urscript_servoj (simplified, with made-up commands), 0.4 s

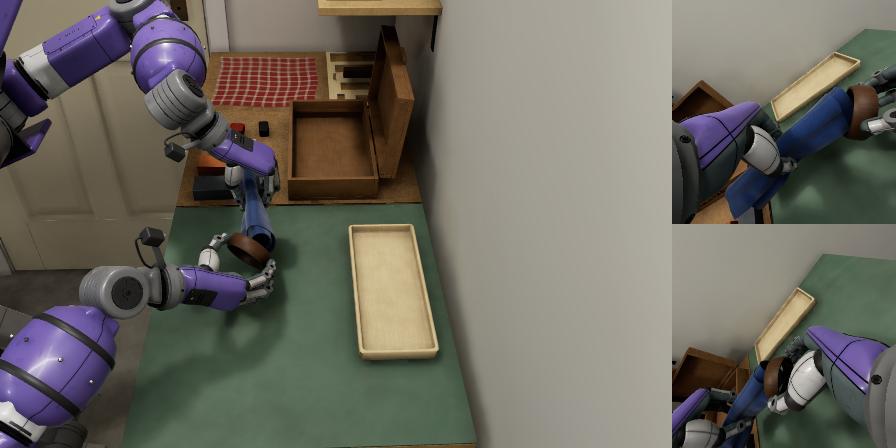R joints 89 63 -52 130 -131 46 -41, 545 -84 958, 29 93 -21, 82 -35 -44, 65, tips 14 10 125, 21 89 126, 4 91 126, -13 85 122. L joints 151 29 -101 108 74 -80 82, 553 41 954, 0 4 -100, -100 -3 0, 10, tips 18 -29 125, 20 -56 126, 4 -53 125, -13 -50 123. Torso joints 283. Base. Camera 649 -789 1634, 4 75 -66, 100 -4 2
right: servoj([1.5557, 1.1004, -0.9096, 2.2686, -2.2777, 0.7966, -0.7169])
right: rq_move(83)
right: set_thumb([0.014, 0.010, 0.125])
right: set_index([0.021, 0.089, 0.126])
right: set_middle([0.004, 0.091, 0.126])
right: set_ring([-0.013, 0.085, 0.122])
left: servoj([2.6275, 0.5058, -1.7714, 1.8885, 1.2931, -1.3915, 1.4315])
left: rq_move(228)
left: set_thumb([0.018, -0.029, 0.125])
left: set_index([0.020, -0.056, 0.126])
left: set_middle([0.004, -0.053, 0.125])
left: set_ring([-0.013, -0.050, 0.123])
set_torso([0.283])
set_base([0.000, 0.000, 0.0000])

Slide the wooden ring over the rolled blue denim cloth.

right: servoj([1.5527, 1.1099, -0.9530, 2.1332, -2.0598, 0.5237, -0.9697])
right: rq_move(122)
right: set_thumb([0.015, 0.025, 0.123])
right: set_index([0.020, 0.080, 0.126])
right: set_middle([0.004, 0.085, 0.125])
left: rq_move(254)
left: set_thumb([0.017, -0.051, 0.118])
left: set_index([0.020, -0.043, 0.121])
left: set_middle([0.004, -0.048, 0.123])
left: set_ring([-0.012, -0.048, 0.122])
